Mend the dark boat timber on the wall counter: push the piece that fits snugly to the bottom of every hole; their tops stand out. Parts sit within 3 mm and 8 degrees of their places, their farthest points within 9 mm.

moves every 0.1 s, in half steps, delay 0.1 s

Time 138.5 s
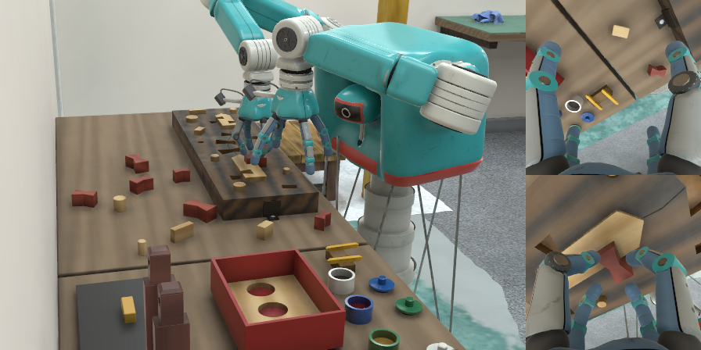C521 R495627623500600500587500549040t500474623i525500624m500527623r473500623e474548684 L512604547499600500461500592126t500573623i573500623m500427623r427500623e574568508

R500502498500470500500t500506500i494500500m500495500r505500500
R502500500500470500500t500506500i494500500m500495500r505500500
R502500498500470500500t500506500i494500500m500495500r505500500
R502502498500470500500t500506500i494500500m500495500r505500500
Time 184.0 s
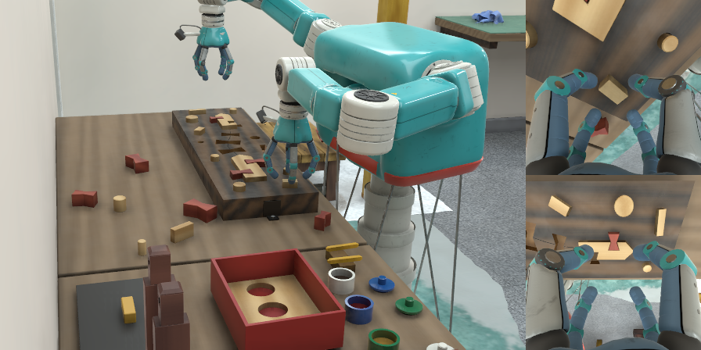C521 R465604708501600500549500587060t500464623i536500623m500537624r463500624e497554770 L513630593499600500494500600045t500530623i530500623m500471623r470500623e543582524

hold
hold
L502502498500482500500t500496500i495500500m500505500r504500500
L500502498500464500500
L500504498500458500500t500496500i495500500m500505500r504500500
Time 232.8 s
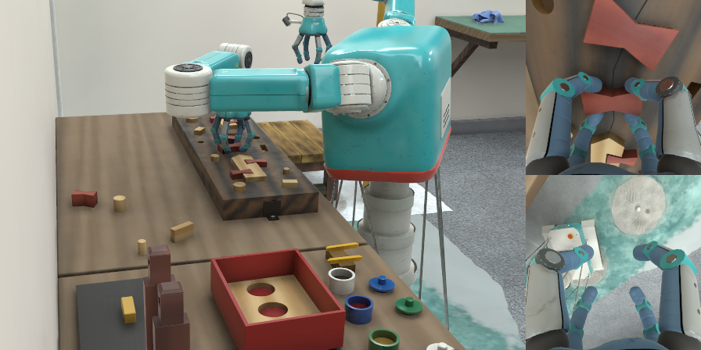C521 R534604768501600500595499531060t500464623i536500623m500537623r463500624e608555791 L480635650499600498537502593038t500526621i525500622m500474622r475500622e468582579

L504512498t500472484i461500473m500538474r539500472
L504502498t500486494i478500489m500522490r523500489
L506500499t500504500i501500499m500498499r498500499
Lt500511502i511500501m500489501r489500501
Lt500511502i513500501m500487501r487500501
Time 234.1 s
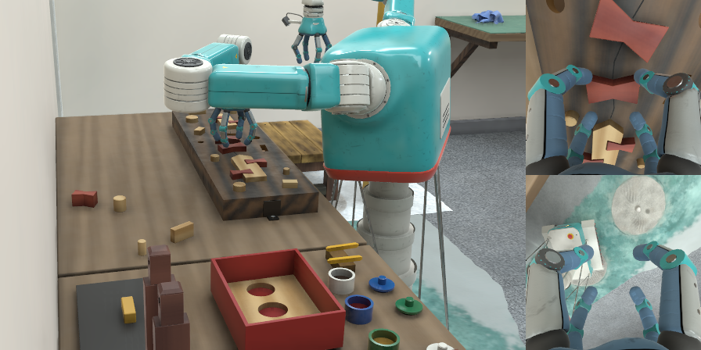C521 R534604768501600500595499531060t500464623i536500623m500537623r463500624e608555791 L480630649500600498536502593060t500537624i537500623m500463623r463500623e468579579

hold
L497488492502500500500t500495500i496500500m500505500r504500500
L488476479504500498500t500494500i495500500r505500500
L472478459i495500500m500505500r505500500
L455488442t500496499i494500499m500506499r506500499
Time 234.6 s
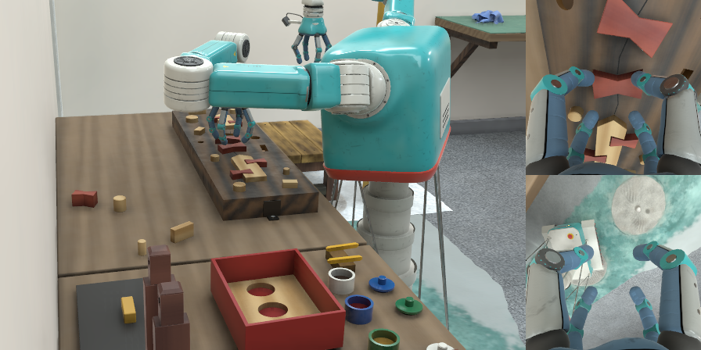C521 R534604768501600500595499531060t500464623i536500623m500537623r463500624e608555791 L478627646500600499536500593051t500532624i534500623m500467623r467500623e469577572

L442494428t500489497i485500496m500515496r515500496
L439496422t500501500i499500500m500500499r501500500
L437498420t500503501m500496501r497500501
L437500420
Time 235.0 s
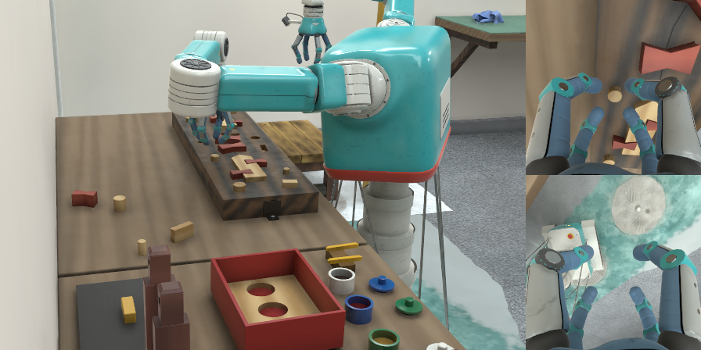C521 R534604768501600500595499531060t500464623i536500623m500537623r463500624e608555791 L465625631500600499536500593039t500527622i526500622m500474622r474500622e475576555

L437500420
L437500420
L437500420502500500500e512504479
L435500420e507504489
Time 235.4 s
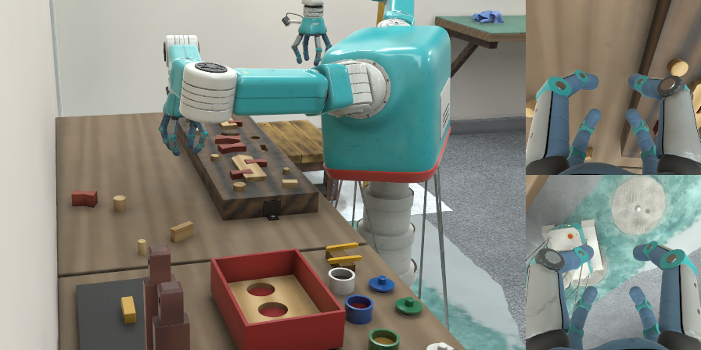C521 R534604768501600500595499531060t500464623i536500623m500537623r463500624e608555791 L451625613501600499536500593047t500530623i530500623m500470623r470500623e483574542

L435500420
L437502420
L437502420
L439504422
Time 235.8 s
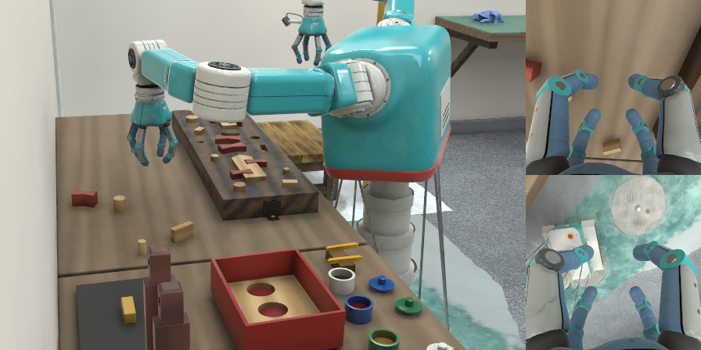C521 R534604768501600500595499531060t500464623i536500623m500537624r463500624e608555791 L436625596501600500536500593047t500530623i530500623m500469623r470500623e488573537

L448512433
L462518450
L481520470
L493518485
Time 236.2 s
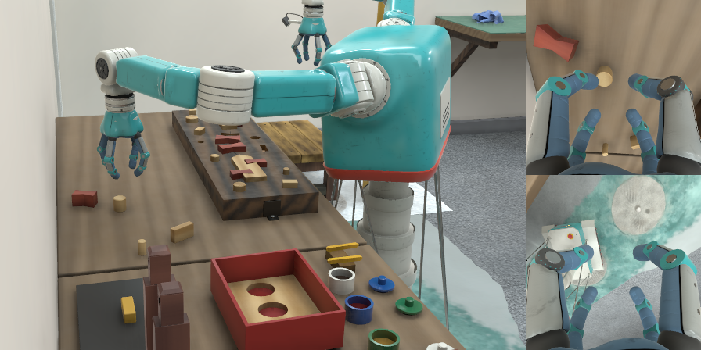C521 R534604768501600500595499531060t500464623i536500623m500537623r463500624e608555791 L426628583501600500536500593047t500530623i530500623m500469623r470500623e488574536

hold
L502504498
hold
hold
hold
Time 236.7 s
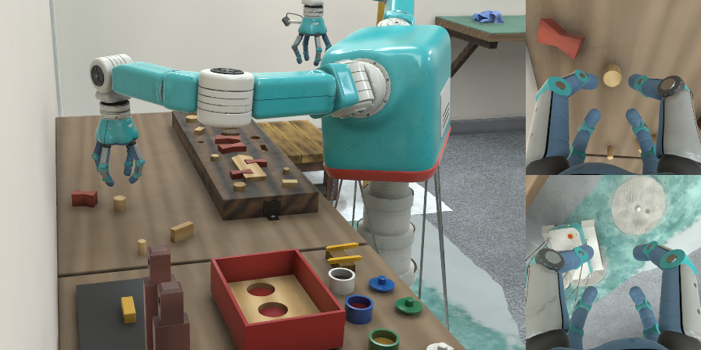C521 R534604768501600500595499531060t500464623i536500623m500537623r463500624e608555791 L425630582501600500536500593047t500530623i530500623m500469623r470500623e488575536

hold
L502520500t500494500i496500500m500505500r505500500
L500542500502500502500
L500552500t500494500i495500500m500505500
L502548500t500494500i495500500m500505500r505500500
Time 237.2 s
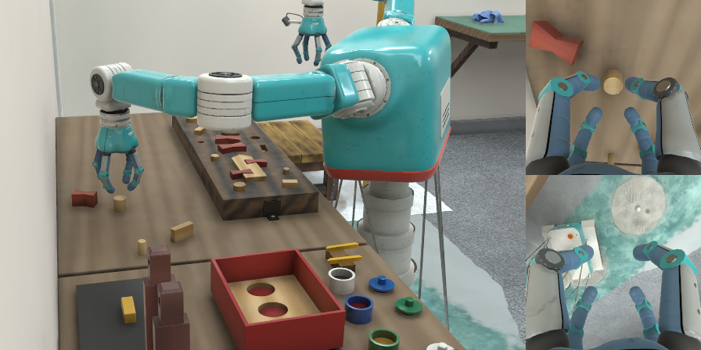C521 R534604768501600500595499531060t500464623i536500623m500537623r463500624e608555791 L424638582500600500536500593036t500524623i526500623m500474623r474500623e488577536

L504536498t500494500i495500500m500505500r505500500
L504522498t500494500i495500500m500505500r505500500
L504510498t500494500i495500500m500505500r505500500
Lt500494500i495500500m500505500r505500500
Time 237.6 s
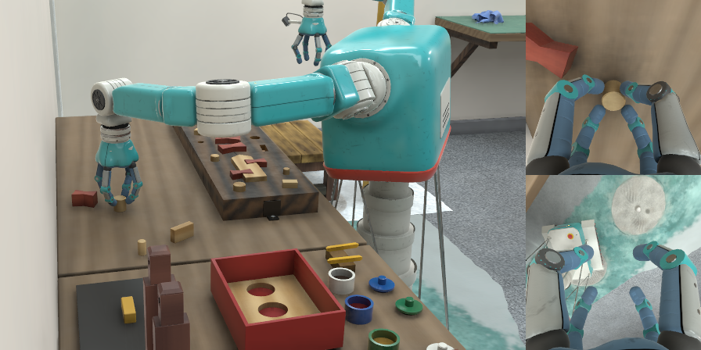C521 R534604768501600500595499531060t500464623i536500623m500537623r463500624e608555791 L424642583500600500536500593025t500517624i521500623m500479623r479500623e487579536

Lt500494500i495500500m500505500r505500500
Lt500500499i495500500m500501499r501500500
Li495500500
Lt500490496i491500496m500513495r511500495
Lt500477488i475500484m500529484r529500483
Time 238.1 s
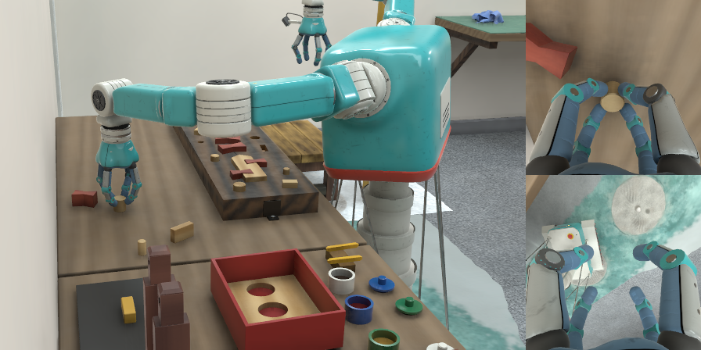C521 R534604768501600500595499531060t500464623i536500623m500537623r463500624e608555791 L424642583500600500536500593023t500516623i517500624m500479623r480500624e487579536

Lt500473482i468500475m500536475r535500474
L502502498r534500475
Lt500475483i469500477
L502500496t500476484r533500476
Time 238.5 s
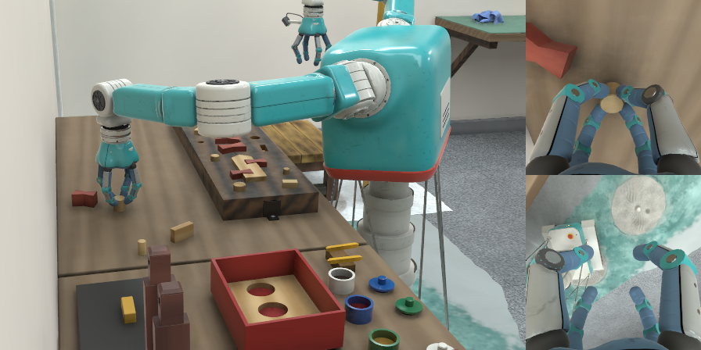C521 R534604768501600500595499531060t500464623i536500623m500537623r463500624e608555791 L424642583500600500536500593019t500513623i515500622m500481623r483500623e487580536

hold
hold
hold
L504480498
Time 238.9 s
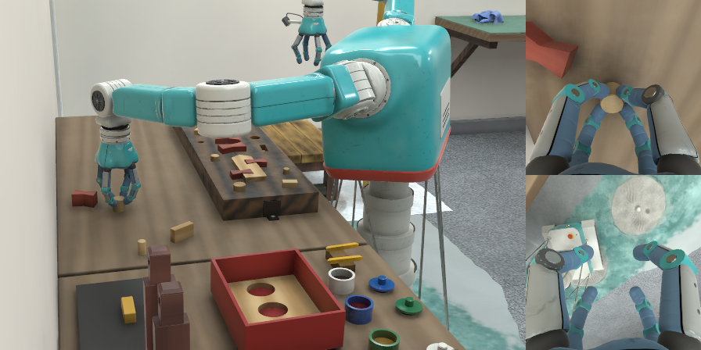C521 R534604768501600500595499531060t500464623i536500623m500537623r463500624e608555791 L424642582500600500536500593019t500513623i515500622m500481623r483500623e487579536

L504458500
L509434509
L518424520
L536432544
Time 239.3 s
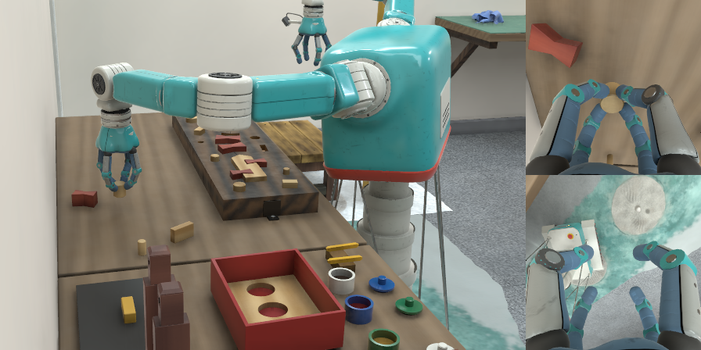C521 R534604768501600500595499531060t500464623i536500623m500537623r463500624e608555791 L426630584500600500536500593019t500513623i515500622m500481623r483500623e488575536

L554450567
L563472580e459506550
L566488585500500500500e455510556
L568496587
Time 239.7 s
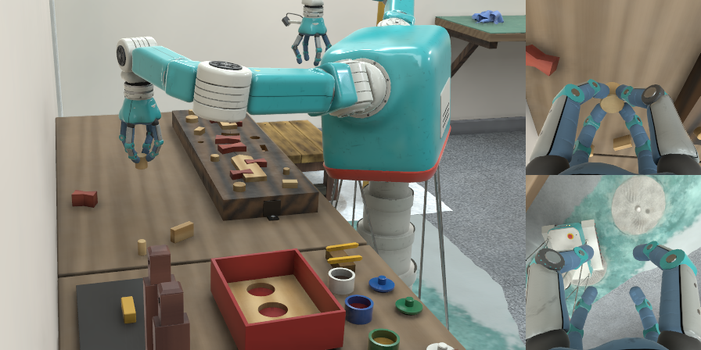C521 R534604768501600500595499531060t500464623i536500623m500537623r463500624e608555791 L438623601500600500536500593019t500513623i515500622m500481623r483500623e486572539

L568500587
L568500587
L568500589
L568500589
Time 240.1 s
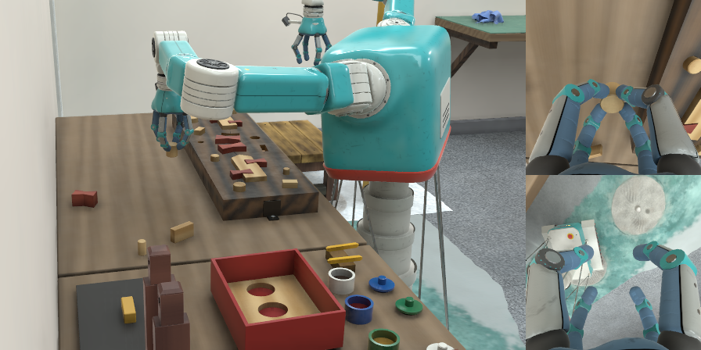C521 R534604768501600500595499531060t500464623i536500623m500537623r463500624e608555791 L452623620500600500536500593019t500513623i515500622m500481623r483500623e479574549

L568500587i469499477m499536475r533499476
L568500587
L570500587500500500500
L570498587t500476485i469499477m499536475r533499476
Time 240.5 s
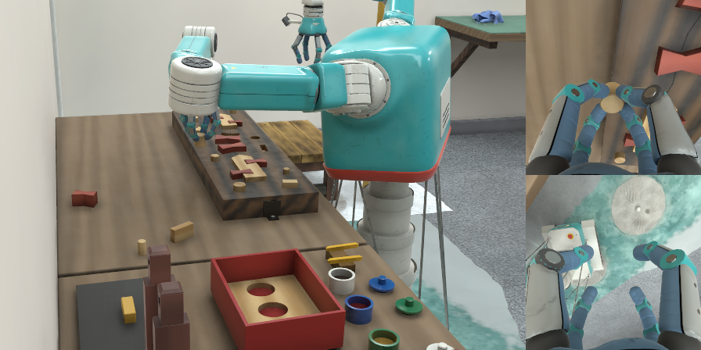C521 R534604768501600500595499531060t500464623i536500623m500537623r463500624e608555791 L465623639500600500536500593019t500513623i515500622m500481623r483500623e471576565

L568498587i469499477m499536475r533499476
L568500589i469499477m499536475r533499476
L568500589i469499477m499536474r533499476e490508610
L570500587i469499477m499536474r533499476
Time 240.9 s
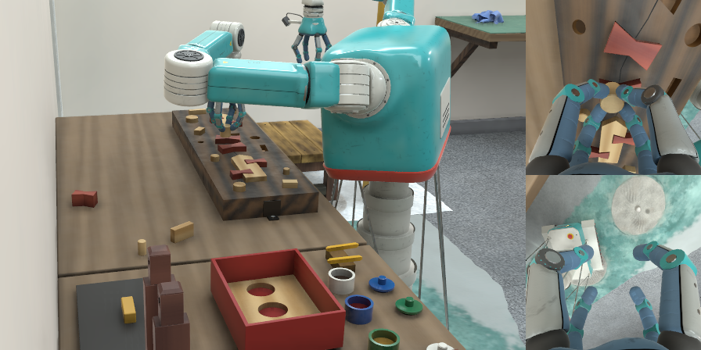C521 R534604768501600500595499531060t500464623i536500623m500537623r463500624e608555791 L479623658500600500536501593019t500513623i515500622m500481623r483500623e467575586

L568500585i469499477m499536475r533499476
L559504574i469499477m498536475r533499476
L547506557i469498477m498536475r533498476
L531508535i469498477m498536475r533498476
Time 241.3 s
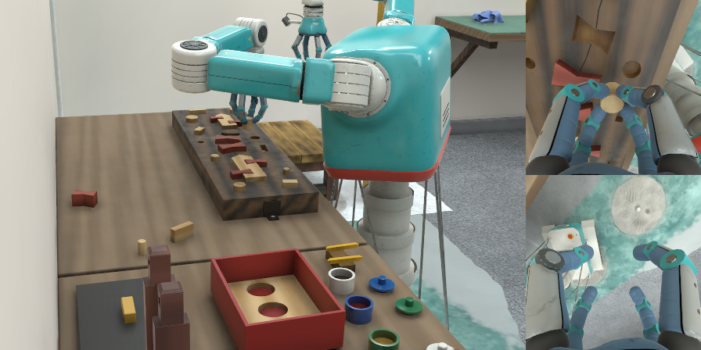C521 R534604768501600500595499531060t500464623i536500623m500537623r463500624e608555791 L491623674500600500536500593019t500513623i515500622m500481623r483500623e469575606

L518510520i469498477m498536475r533498476
L511508509i469498477m498536475r533498476
Li469498477m498536475r533498476
L504500498i469498477m498536475r533498476
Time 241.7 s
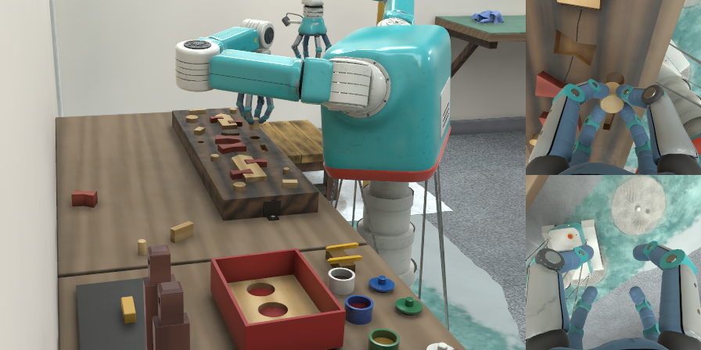C521 R534604768501600500595499531060t500464623i536500623m500537623r463500624e608555791 L493625677500600500536500593019t500513623i515500622m500481623r483500623e470576609

Li469498477m498536475r533498476
L504502498i469498477m498536475r533498476
L508516501i469498476m498536474r533498476
L510530503i469498476m498536474r533498476
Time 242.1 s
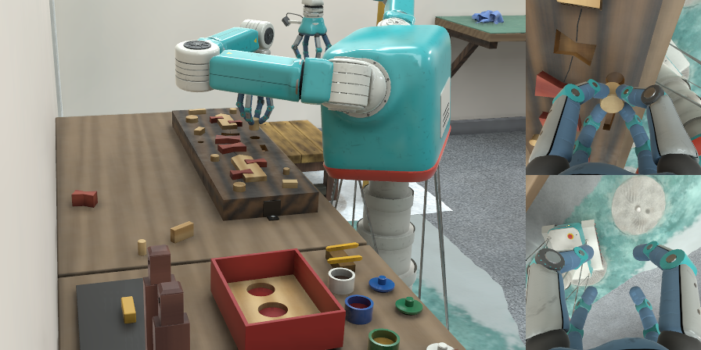C521 R534604768501600500595499531060t500464623i536500623m500537623r463500624e608555791 L493626677500600500536500593019t500513623i515500622m500481623r483500623e470577609

L508530503i469498477m498536475r533498476
L506522501i469498477m498536475r533498476
L504516500i469498476m498536474r533498476
L504514500i469498476m498536474r533498476
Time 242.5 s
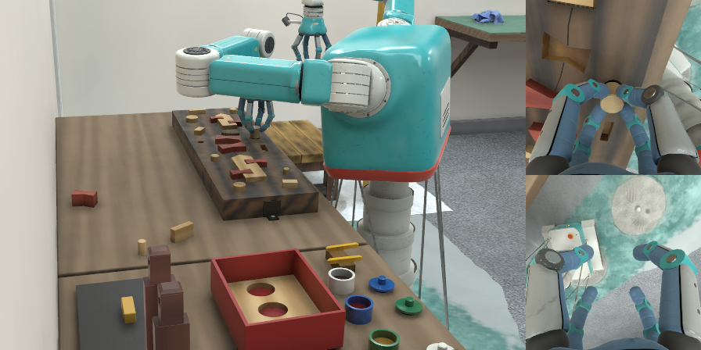C521 R534604768501600500595499531060t500464623i536500623m500537623r463500624e608555791 L494631677500600500536500593019t500513623i515500622m500481623r483500623e470580609

L504516498t499475483i468498474m498538472r535498473
L504520498t499472480i465498470m498540468r538498469
L504516498t499470477i462498465m498543463r541498464
Lt499469475i461498463m498544460r542498461
